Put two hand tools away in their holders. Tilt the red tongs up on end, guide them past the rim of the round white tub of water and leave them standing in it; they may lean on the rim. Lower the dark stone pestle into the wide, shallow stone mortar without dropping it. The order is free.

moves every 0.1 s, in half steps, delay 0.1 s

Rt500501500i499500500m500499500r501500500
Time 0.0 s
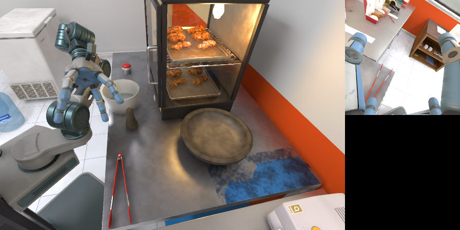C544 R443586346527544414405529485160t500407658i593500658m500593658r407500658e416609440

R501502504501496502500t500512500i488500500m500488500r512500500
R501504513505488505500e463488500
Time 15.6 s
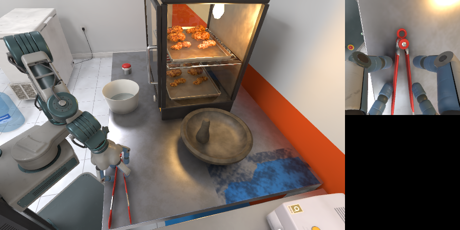C544 R454661341522598504582484444057t500463657i538500657m500539658r462500658e395562382

R500502500t500504500i495500500
R500504500t500504500i495500500
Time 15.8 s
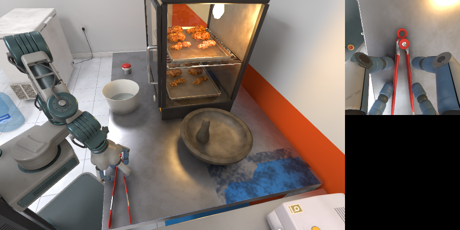C544 R454661341522598504582484445055t500465657i535500657m500539658r462500658e395562382

Rt500504500i495500500
Rt500504500i495500500r499500500
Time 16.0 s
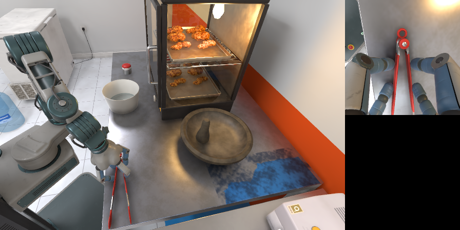C544 R454661341522598504582484444053t500468657i532500657m500540658r463500657e395562382

R499504502t500504500i499500500
Rt500499500i499500500m500498499r500500501
R500506500t500510495i482500492m500480493r518500494
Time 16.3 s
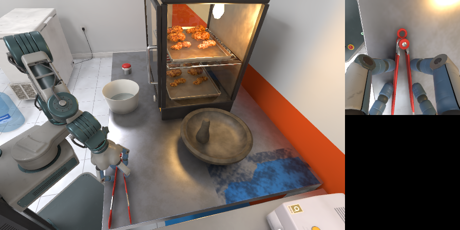C544 R454661341522598504582484445050t500470657i531500658m500540658r462500657e395562382

Rt500521490i466500482m500464484r534500485
Rt500527485i459500474m500458477r542500477
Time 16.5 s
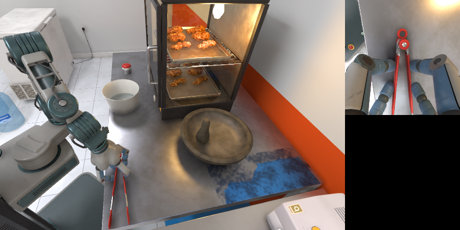C544 R453662341522598504582484444038t500474655i526500656m500531655r469500655e395562382

R500502500t500521488i468500479m500475486r528500484
R500502500i472499481m500484491r522499487
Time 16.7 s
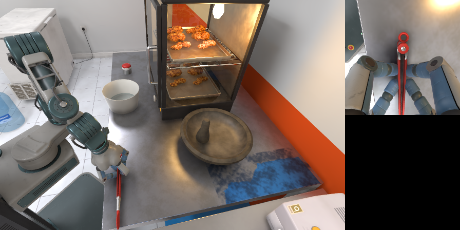C544 R454662341522598504582484444019t500480653i518500652m500517650r480500652e395562381

Ri472499482r522499487
R500502500i472498481m501485492r522498487
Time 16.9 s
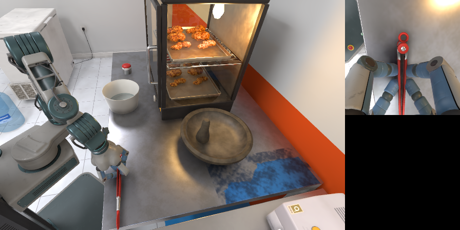C544 R454662341522598504582484444019t500480653i518500652m500518650r480500652e395562381

Ri472498481m501485492r522498487
Ri472498481m501485492r522498487
Rt500519489i472497481m501485492r522497487
Ri472497481m501485492r522497487
R500496500i472497481m501486493r522497487
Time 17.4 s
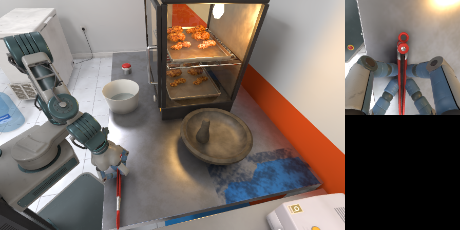C544 R454662341522597504582484444019t500480653i518500652m500518650r480500652e395562381

R500474500i471496481m501486493r522496487
R501446502t500519488i471496480m502486493r522496487
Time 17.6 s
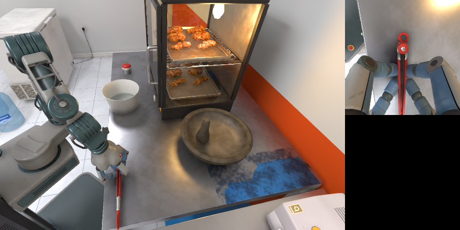C544 R453662341522598504582484444019t500480653i518500652m500518651r480500652e395562381

R501420511502500499500i471496480m502486492r521496487
R500406523506504500500t500520488i471496480m502486492r521495487
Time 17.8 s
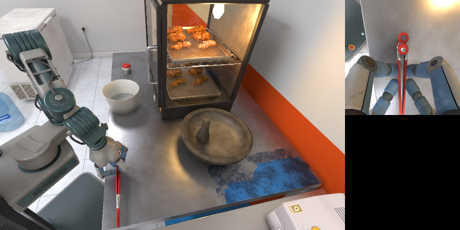C544 R454655342522597504581484444019t500480653i518500652m500518651r480500652e394561383

R500406539511508499500i471495480m502486493r521495487
R501414558513512497500i471495480m502486493r521495487
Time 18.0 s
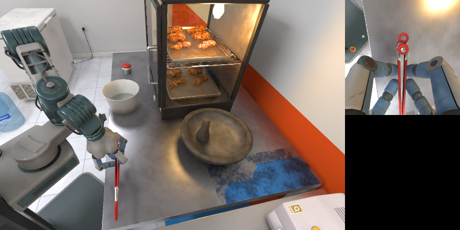C544 R454647344522597506581485443019t500480653i518500652m500518651r480500652e391560387

R500430577518516497500i471495480m502487493r521495487
R498444591521518498500i471495479m502487493r521494487
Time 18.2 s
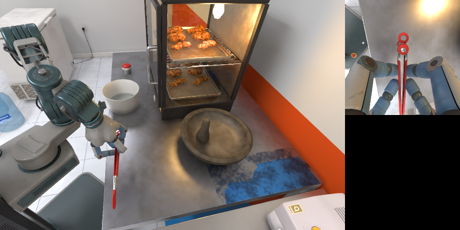C544 R454636352524597510577487438019t500480653i518500652m500518651r480500652e388559390

R498454597523520498500t500520487i471495479m502487493r521494487
R498458599526520497500i470494479m503487493r521494487
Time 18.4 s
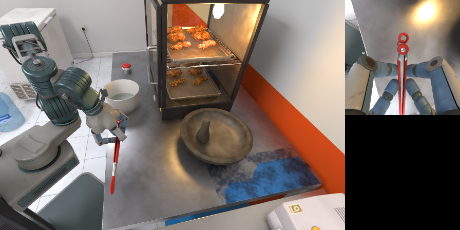C544 R454630362526595516572492431019t500480653i518500652m500518651r480500652e386559394

R500460599526520497500t500521487i470494479m503488494r521494487
R500460599526520497500i471494480m503488494r521493487
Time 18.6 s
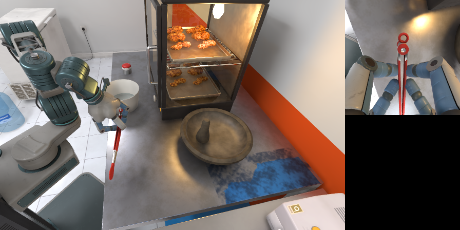C544 R454626372529593521567497425019t500480652i518500652m500518651r480500652e383559397

R499460601526520497500t500520487i472494480m503488494r520493487
R499460601526520497500i471493480m503489494r520493487
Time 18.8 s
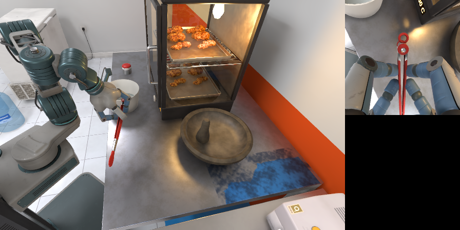C544 R454622383532591527561502420019t500480652i518500652m500518651r480500652e381559399

R499460601526520497500i471493480m503489495r520493488
R497458601526520497500i471493480m503489495r520493488
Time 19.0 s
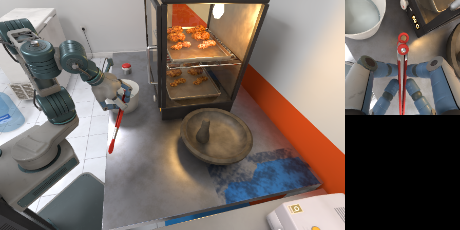C544 R454617394535588532554509416019t500480652i518500652m500518651r480500651e377559401

R497458603524518496500i471493480m503489495r520492488
R499458601524520496500i471493480m503489495r520492488
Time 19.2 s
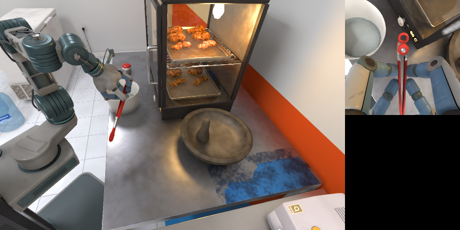C544 R454613404538585537548516414019t500480652i518500652m500519652r480500651e373560403

R499458601524520494500i471493480m504490495r519492488
R497458601526520495500i471492480m504490495r519492488
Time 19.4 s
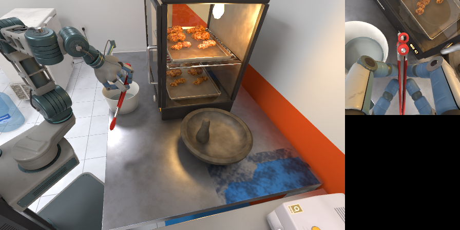C544 R454608415542581541542522412019t500480652i518500652m500519652r480500651e367560404

R497458601524520496500i471492479m504490495r519491488
R499458601524520496500t501520488i471492480m504491496r519491489
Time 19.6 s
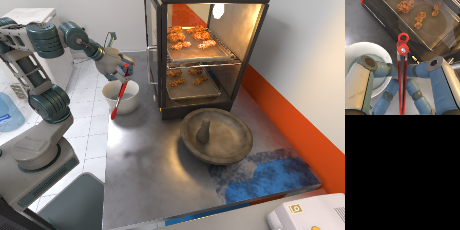C544 R454604426547577544536530411019t500480652i518500652m500519652r480500651e361561404

R499458601524522494500t501520488i471492480m504491496r519491489
R498458599524522494500t501520488i471492480m504491496r519491489
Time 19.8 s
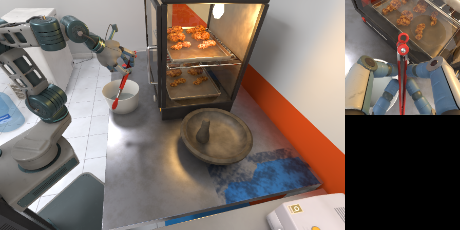C544 R454600437551572547529537412019t500480652i518500652m500519652r480500651e356561402

R495460594522520496500t501520488i471491480m504491496r518491489
R498464584520518495500t501520488i471491480m504492496r518490489
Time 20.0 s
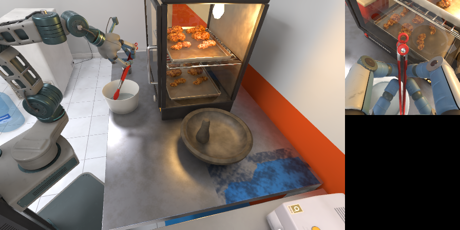C544 R454595447555568549523544413019t500480652i518500652m500519652r481500651e352561398

R498472568516514496500t501520488i471491479m505492496r518490489
R498478551514510495500t501520488i471491479m505492496r518490489
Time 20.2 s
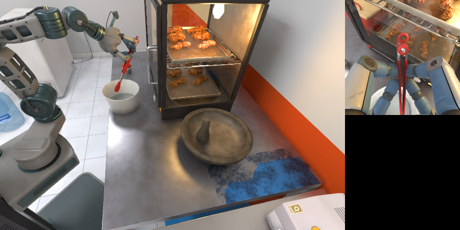C544 R454592456559564550519549415019t500480652i518500652m500519652r481500651e351560395

R498486529t501520488i471491479m505492496r518490489
R499496510502502499500t501519488i471491479m505493497r518490489
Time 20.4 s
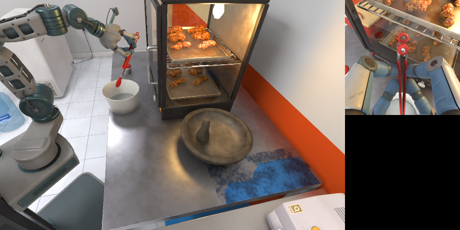C544 R454590460561561550517552416019t500480652i518500652m500519652r481500651e352560394

Rt501519488i471490479m505493497r518489489
R500500500t501520488i471490479m505493497r517489489
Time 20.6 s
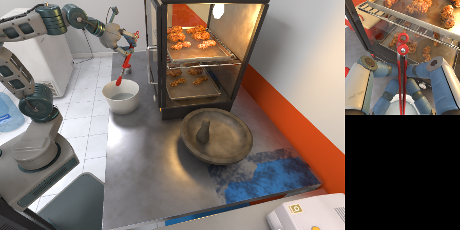C544 R454590461562561550516553417019t500480652i518500652m500519652r481500651e352560394

R500504500t501520487i471490479m505494497r517489489
R502524501497500503500t501520488i471490479m505494497r517489490
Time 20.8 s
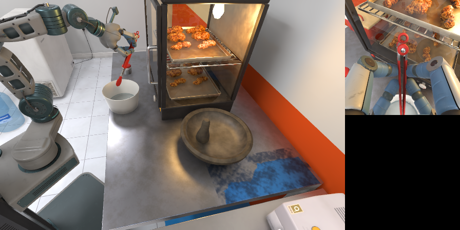C544 R454590461562561550516553417020t500480652i518500652m500519652r481500651e352560394

R505546504494500507500t501520488i471490479m506494497r517489490
R507562506492500508500t501520488i471490479m506494498r516488490
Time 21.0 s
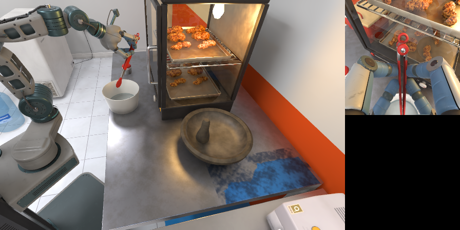C544 R455593461561562550516552416020t500480652i518500652m500519652r481500651e352560394

R507568506492500508500t501520488i471489479m506495498r516488490
R505572504492500508500t501520488i471489479m506495498r516488490
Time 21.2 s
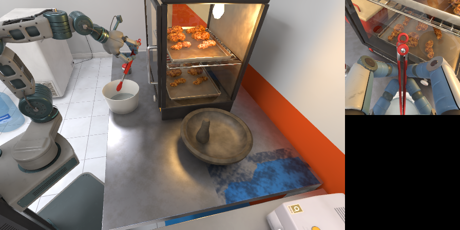C544 R455600462559565548514550414020t500480652i518500652m500519652r481500651e354559395

R505572504492500508500t501519488i471489479m506495498r516488491
R507568504492502508500t501519488i471489479m506495498r516488491
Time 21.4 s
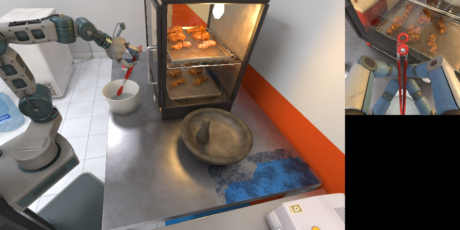C544 R456606462557568546513548413020t500480652i518500652m500519652r481500651e356559396

R507562506492502508500t501520488i471489479m506495498r516488491
R507550506494500507500t501520488i471489479m506495498r515488491
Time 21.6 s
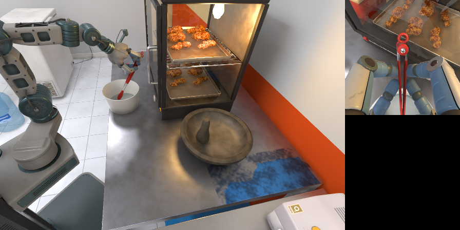C544 R456614462555571544511546412020t500480652i518500652m500519652r481500651e359559398

R507540506495500505500t501520488i471489479m507495498r515488491
R507530506496500505500t501520488i471489479m507495498r515488491
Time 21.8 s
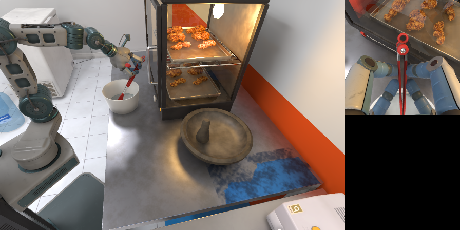C544 R457621463553574542510544411020t500480652i518500652m500520652r481500651e361559399

R507524506497500503500t501520488i471489479m507495498r515488491
R507520506497500503500t501520488i471489479m507495498r515488491
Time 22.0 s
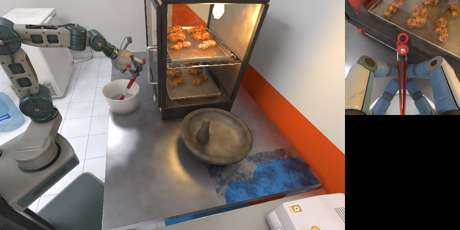C544 R458624464552575541509543410020t500480652i518500652m500520652r481500651e364559400

R505518505497500503500t501520488i471489479m507495498r515488492
Rt501520488i471489479m507495498r515488492
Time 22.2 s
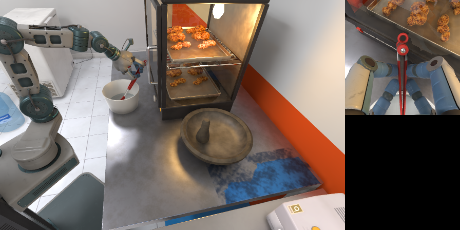C544 R459626465551576540509542410020t500480652i518500652m500520652r481500651e365559401

Rt501520488i471489479m507495498r514488492
Rt501520488i471489479m508495498r514488492
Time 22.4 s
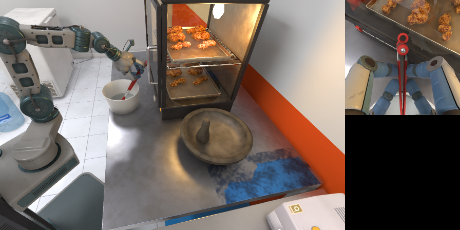C544 R459627465551576540508541409020t500480652i518500652m500520652r481500651e367559402

Rt501520488i471489479m508495498r514488492
R500500500t501514492i478493486m503496499r511492495
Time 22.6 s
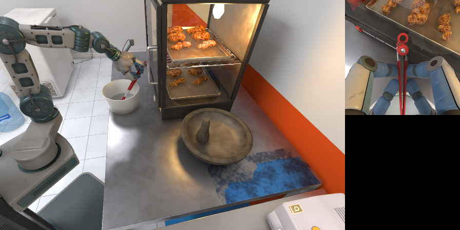C544 R459627465551576540508541409020t500480652i518500652m500520652r481500651e366559402

Rt500504498i493497497m502499500r503497499
Rt500499500i501500500m500501500r499500500
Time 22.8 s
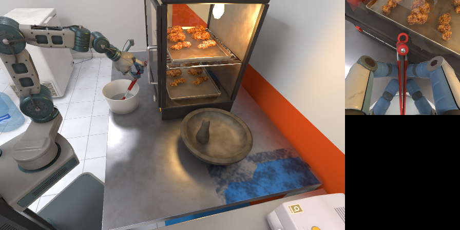C544 R459627465551576540508542409021t500480652i518500652m500520653r480500652e366559402

R500500500t500497500i503500500m500503500r497500500
Rt500495500i506500500m500506500r494500500
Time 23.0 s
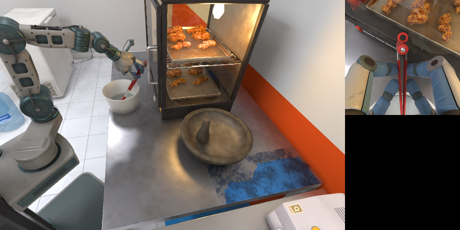C544 R459627465551576540508541409024t500478653i521500653m500521653r479500652e367559402

Rt500478502i524500502m500523502r476500503
Rt500471503i530500502m500528502r470500503
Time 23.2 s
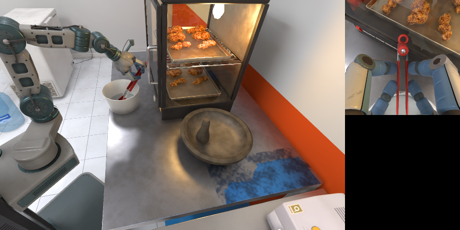C544 R459627465551576540508541409031t500476653i524500654m500525654r475500653e367559402

Rt500471503i524500503m500527502r471500503
Rt500491502i509500502m500511502r490500502
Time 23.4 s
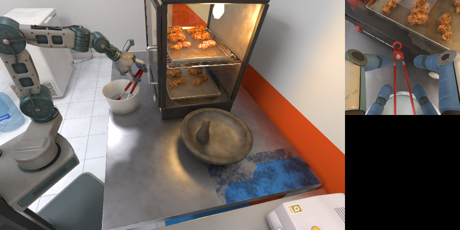C544 R459627465551576540508541409075t500452656i546500656m500546656r453500656e367559402

Rt500502501m500500501r501500501
Rr506500500
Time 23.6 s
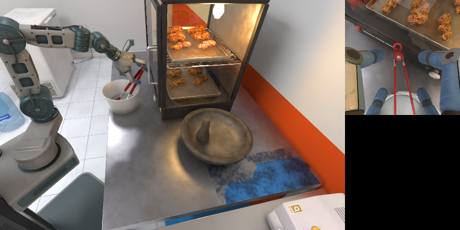C544 R459627465551576540508541409089t500446657i551500657m500554657r445500657e367559402

Rt500503500i499500500r504500500
Rm500498500
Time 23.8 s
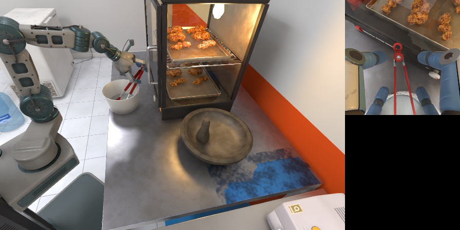C544 R459627465551576540508541409083t500449657i550500657m500551657r448500657e367559402

hold
R499496498
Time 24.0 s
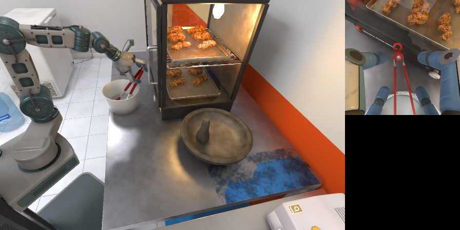C544 R459627465551576540508541409081t500450657i550500657m500550657r450500657e367559402

R493478494497500503500
R486458490496498507500
